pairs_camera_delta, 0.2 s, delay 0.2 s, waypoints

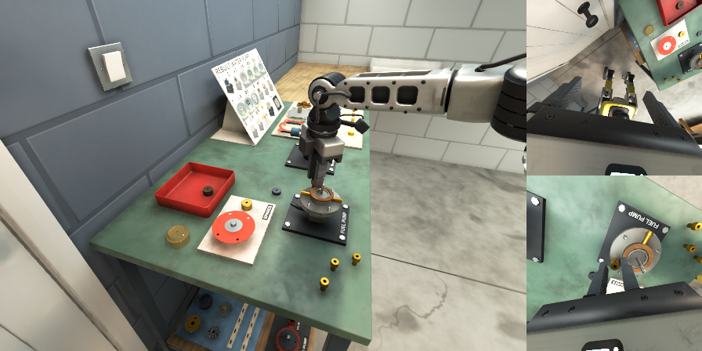R 126 5 599, 0 81 59, 29 56 -77, 24. L -267 -95 133, 0 81 59, 91 -25 34, 110. Base. Head -25 36. Camera 458, 0 -81 -59

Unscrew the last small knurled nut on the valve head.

R: position x=+0 y=+1 z=-1 rotation rx=+0.0 ry=+24.3 rz=+17.6 grip=-14 | L: position x=+0 y=+0 z=-1 | base forward=+0 left=+0 turn_left=+0.0 | head pan=+0.4 tilt=-0.4
